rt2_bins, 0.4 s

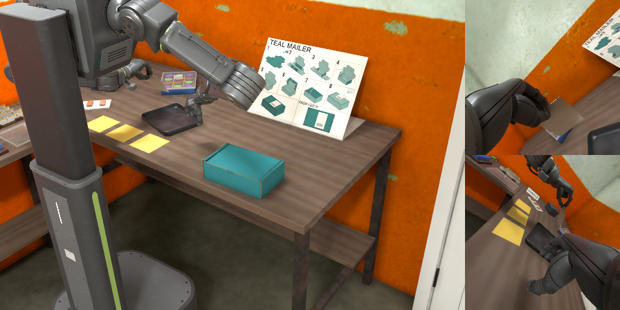R 319 -139 127, 5 13 -99, 35 93 14, 50, tips 13 8 104, 17 70 105, 4 71 105, -11 72 102, -23 73 92. L 406 144 194, 70 7 -71, -71 -3 -71, 0, tips 13 -35 103, 19 -46 105, 5 -46 105, -8 -35 50, -18 -34 45. Base. Camera -824 -1131 879, 69 51 -51, 57 -82 -3

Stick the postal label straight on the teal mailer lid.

0 128 128 128 128 128 128 96 128 128 128 128 128 128 128 128 128 128 128 128 128 128 128 112 58 128 129 128 116 255 128 128 128 128 128 128 128 128 128 128 128 128 128 128 128 128 128 128
